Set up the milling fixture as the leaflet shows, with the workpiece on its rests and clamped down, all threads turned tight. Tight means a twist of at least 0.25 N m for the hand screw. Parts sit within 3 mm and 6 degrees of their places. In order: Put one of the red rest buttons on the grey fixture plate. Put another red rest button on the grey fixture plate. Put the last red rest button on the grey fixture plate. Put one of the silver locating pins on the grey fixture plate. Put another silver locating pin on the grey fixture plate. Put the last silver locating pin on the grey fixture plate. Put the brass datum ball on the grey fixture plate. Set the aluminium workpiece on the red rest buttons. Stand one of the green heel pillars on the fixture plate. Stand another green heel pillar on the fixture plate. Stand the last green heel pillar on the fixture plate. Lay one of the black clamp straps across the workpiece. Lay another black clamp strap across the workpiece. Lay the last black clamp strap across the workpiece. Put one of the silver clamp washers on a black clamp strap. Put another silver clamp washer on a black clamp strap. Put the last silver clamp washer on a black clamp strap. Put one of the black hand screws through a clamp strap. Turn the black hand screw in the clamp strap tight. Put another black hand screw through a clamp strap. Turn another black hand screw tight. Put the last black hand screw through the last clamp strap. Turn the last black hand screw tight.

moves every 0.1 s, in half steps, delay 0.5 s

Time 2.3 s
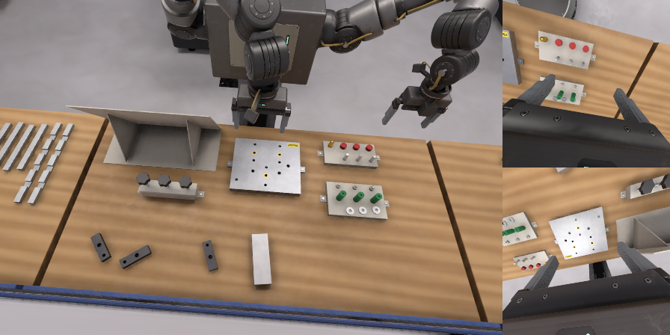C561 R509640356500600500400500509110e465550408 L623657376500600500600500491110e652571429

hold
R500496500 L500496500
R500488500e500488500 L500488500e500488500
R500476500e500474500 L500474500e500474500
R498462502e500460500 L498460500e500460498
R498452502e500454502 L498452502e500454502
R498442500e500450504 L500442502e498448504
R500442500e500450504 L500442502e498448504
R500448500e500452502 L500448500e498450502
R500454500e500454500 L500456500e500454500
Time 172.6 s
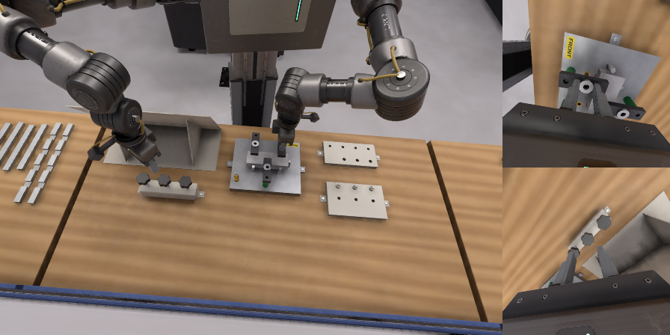C561 R434661338500600500422500562040e384570363 L533694378500600500492500400025e581599351

R539532502500570500500 L518460495
R543538503500580500500e536520465 L548444488
R544542506500586500500e534522467 L580442479
R545544504500584500500e536528467 L603444474
R547548504500576500500e538536468 L609450474
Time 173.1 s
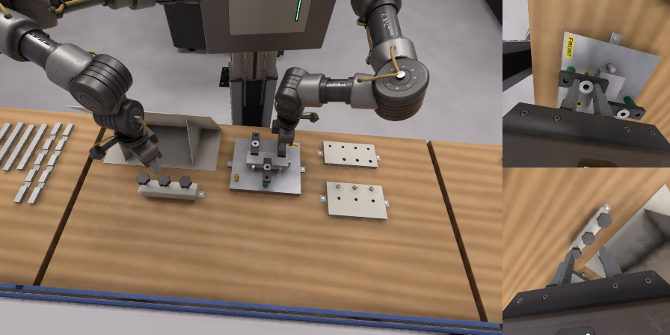C561 R435662338500600500428500569053e385571362 L533694378500600500492500400025e581599351

R543554503498548499500e534538471 L612456473
R535560503498522499500 L612458471
R522550503 L612460473
R510534501 L612460471e626458572
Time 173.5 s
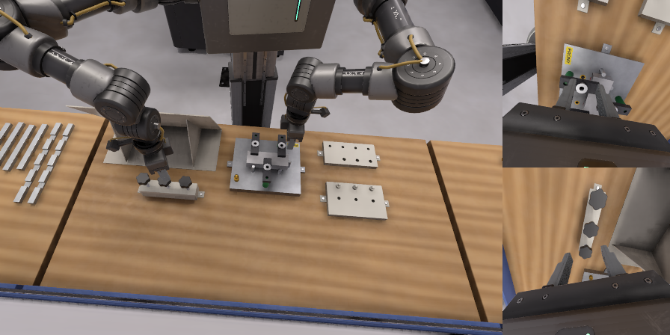C561 R443670339499600500472500596054e392575355 L541684375500600500493500400038e591590351

R504516501 L612460471e617460580
R500508500 L614460471e607464587
L614462473e595474589
L612464473e583478588
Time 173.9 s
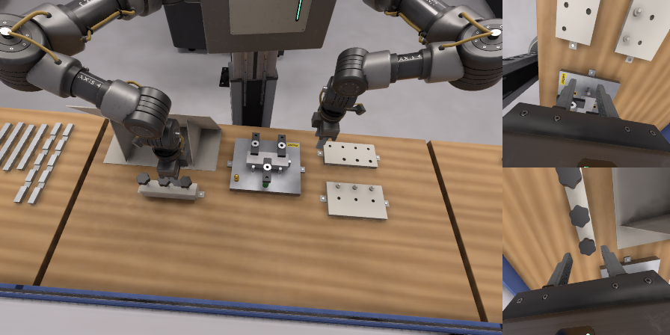C561 R451679339499600500507500600054e399583349 L561676371500600500492500400038e617580358

R500498500 L605470473e567486578
L594478475e551492565
L571490481
L546500487
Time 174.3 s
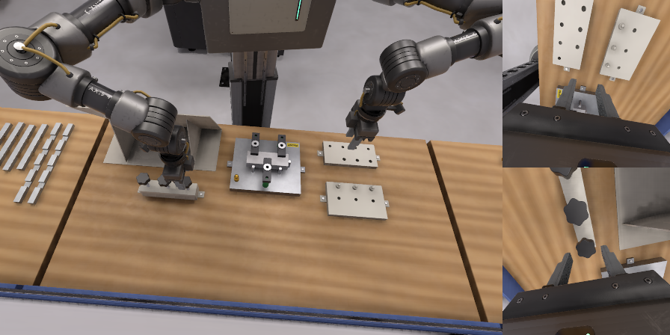C561 R453685340500600500508500600054e401586348 L586667365499600500492500400038e640573374

L521504494
hold
hold
hold
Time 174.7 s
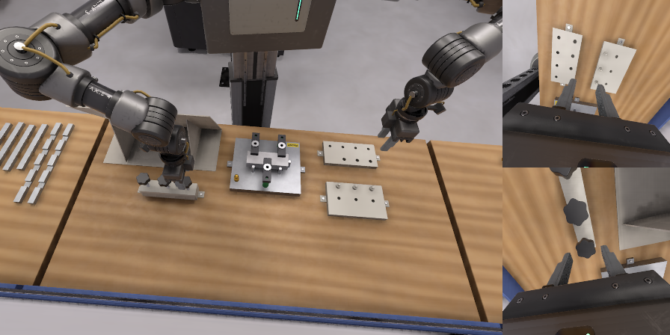C561 R453685340500600500508500600054e401586348 L607661360499600500492500400038e654570390

hold
R500512500
R501524498
R499532497
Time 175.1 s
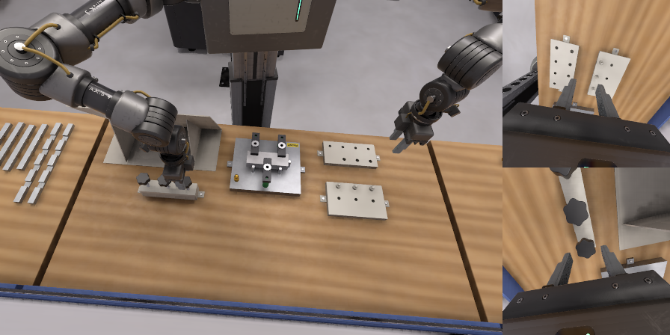C561 R453685340500600500508500600054e401586348 L613661358500600500492500400038e657570394

R499532497
R500526500
R501520503
hold
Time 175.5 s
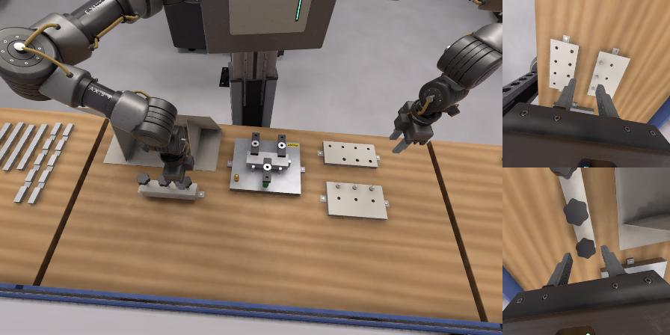C561 R453685340500600500507500600054e401587348 L613661358500600500492500400038e656570394

hold
hold
R500500500500500500460
R500500500500500500460
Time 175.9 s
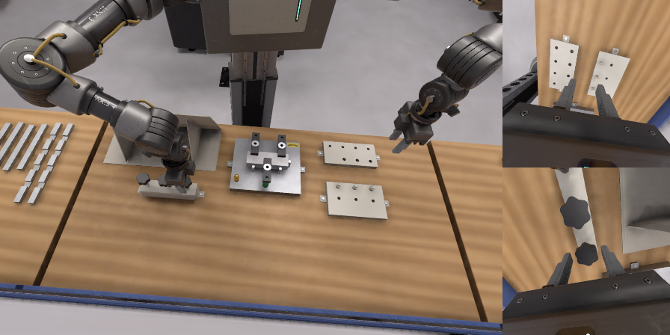C561 R453692339500600500507500600054e402591348 L613661358500600500492500400038e656570394

R500500500500500500460
hold
R500500500500500500462
hold
hold
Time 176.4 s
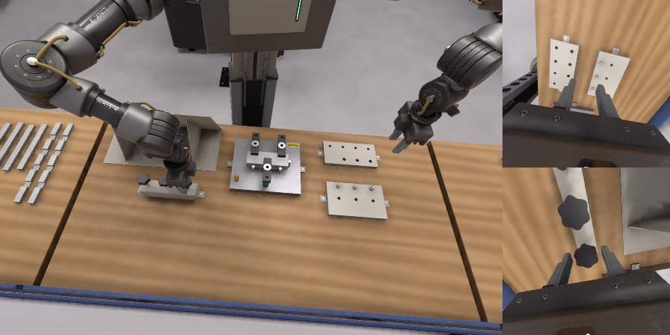C561 R453693339500600500507500600054e402592348 L613661358500600500492500400038e656570394

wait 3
R500478500
R500456500500498500500
R503432499500492500500
R512424502500482500500e503444499
R540430500500464500500e530446484
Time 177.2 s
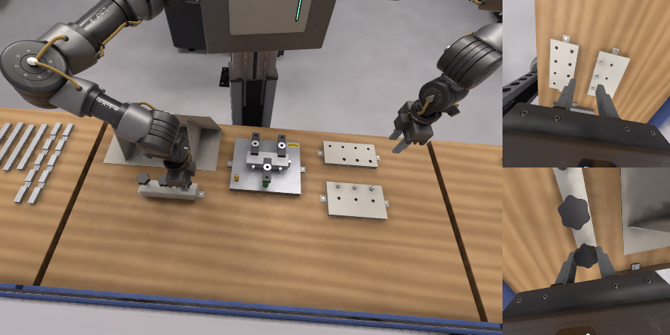C561 R453693339500600500507500600036e402592348 L613661358500600500492500400038e656570394

R570446499500450500500e558456470
R580468498502446501500e574474465
R580482498502450501500
R586492507500446500500
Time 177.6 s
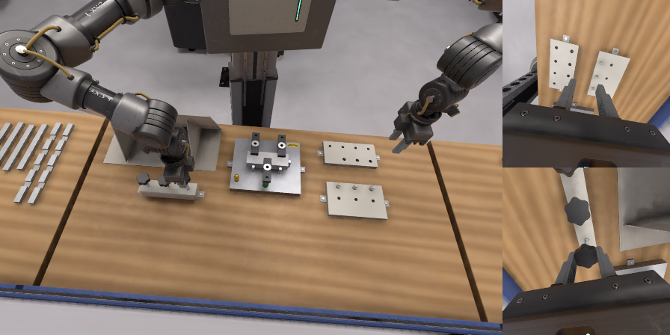C561 R453684339500600500504500600036e401587348 L613661358500600500492500400038e656570394

R599490513500438500500
R607486526500430500500
R610486535500428500500
R609486545501428498500e610484485
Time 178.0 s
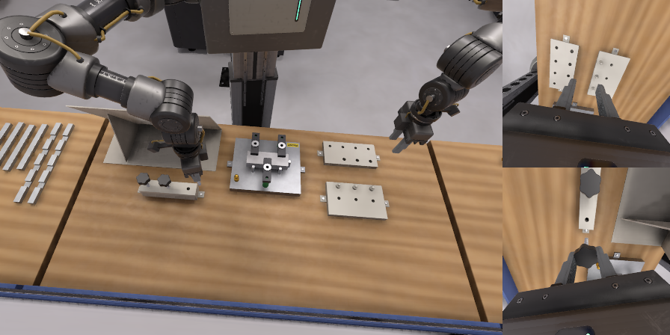C561 R466674339500600500472500596036e410578344 L613661358500600500492500400038e656570394

R605488552501428498500
R598486561500428500500
R594486566500428500500
R586488565500432500500
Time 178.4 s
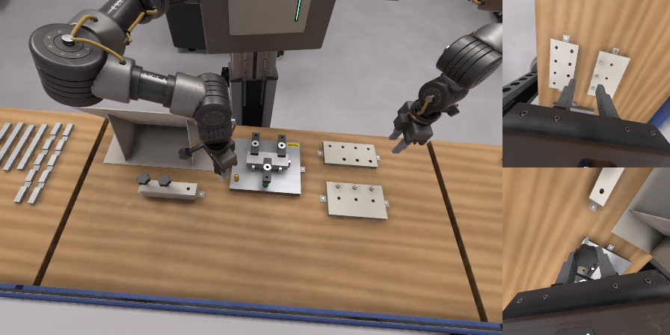C561 R485672343499600500435500576036e429577338 L612661358500600500492500400038e656570394

R575490560501440498500
R573492561501440498500
R574492566501442498500
R574496566500460500500
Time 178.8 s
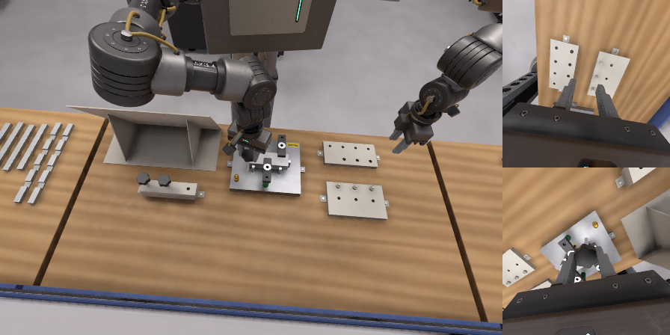C561 R505670354500600500406500535036e451574336 L613661358500600500492500400038e656570394

R567500561500482500500
R549506543
R528510526
R510510509 L498500499
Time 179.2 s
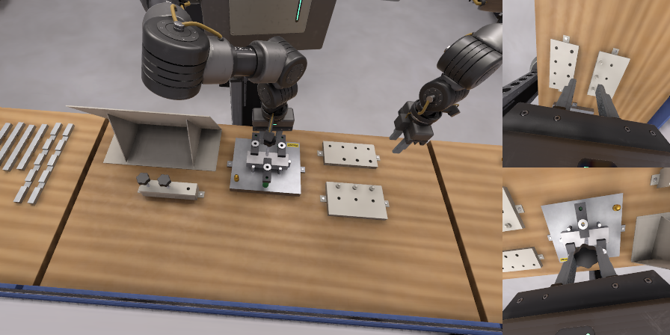C561 R521668366500600500400500492036e471573339 L613661358500600500492500400038e656570394

R501506503
R500502500
hold
R501500503
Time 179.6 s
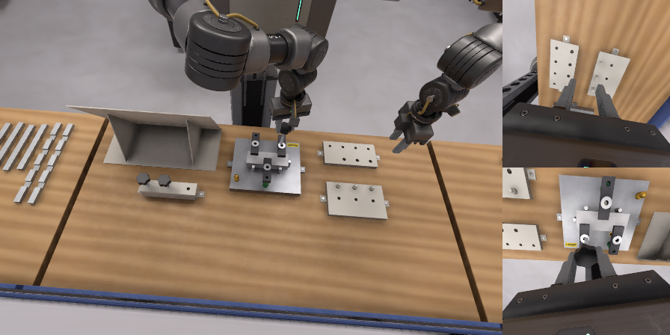C561 R533669377500600500402500479036e487574344 L613661358500600500492500400038e656570394

hold
hold
R496508501
R496514501
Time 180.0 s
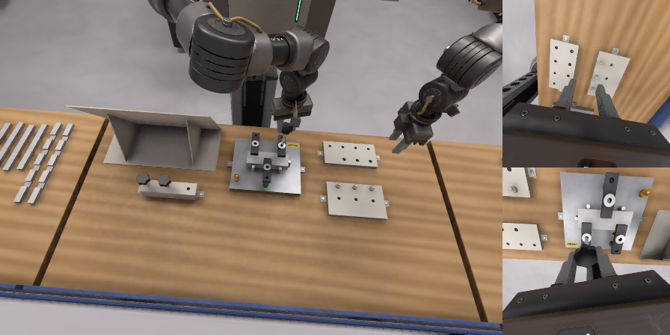C561 R533670378500600500402500480036e489575345 L613661358500600500492500400038e656571394

R497516501
R502514501
R502512501
R500512500
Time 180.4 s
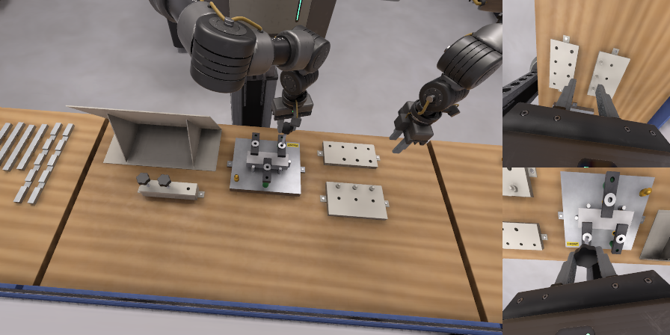C561 R534670378500600500402500480036e489575345 L613661358500600500492500400038e656571394

R500514500
R498516499
hold
hold
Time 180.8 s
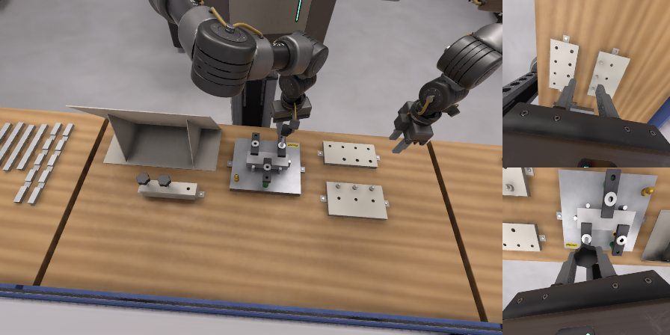C561 R533673378500600500402500480036e489577345 L613661358500600500492500400038e656571394

R499500502
hold
hold
hold
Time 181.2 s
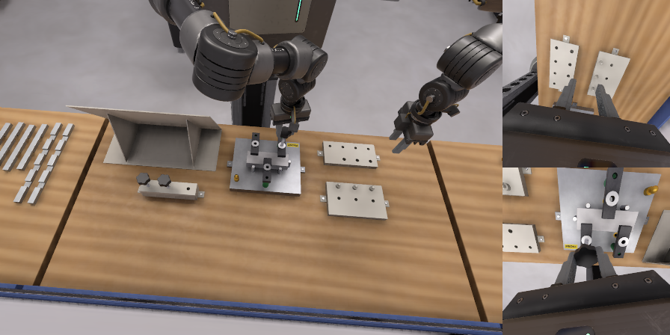C561 R533676378500600500402500480036e490580345 L613661358500600500492500400038e656571394

R500518500
R500538500
R500554500
R500554500
R498544499
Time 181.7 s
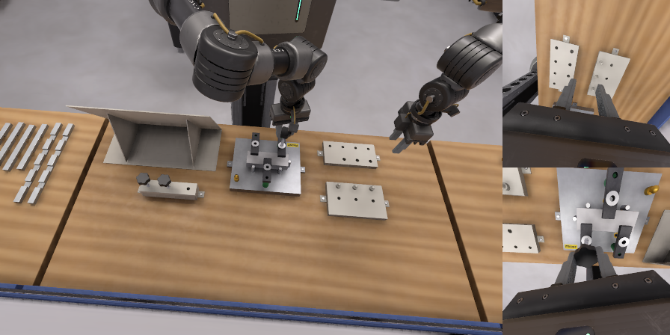C561 R533676378500600500402500480036e490580345 L613661358500600500492500400038e656571394

R500528500498508499500
R499512502500546500500
R499504502500590500500
R499504502500616500500
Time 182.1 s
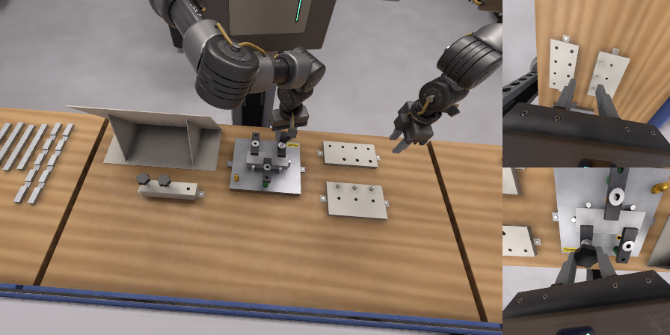C561 R533684378500600500402500480036e491585345 L613661358500600500492500400038e656571394

R501504503500622500500
R501504503500624500500
R501504503500624500500e500502500
R501504503500626500500e504494501
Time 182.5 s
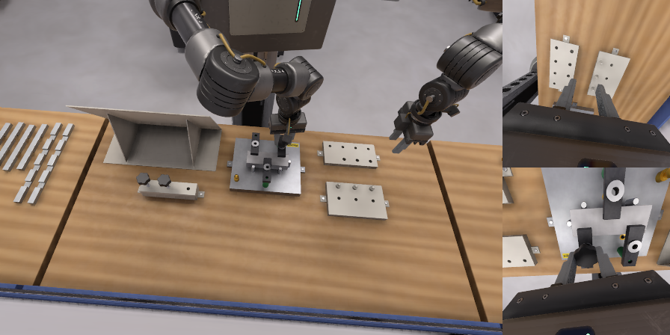C561 R533689378500600500400500499036e491591345 L613661358500600500492500400038e656571394

R501504503500626500500
R501504503500624500500e498506499
R501504503500624500500e504496501
R501504503500624500500
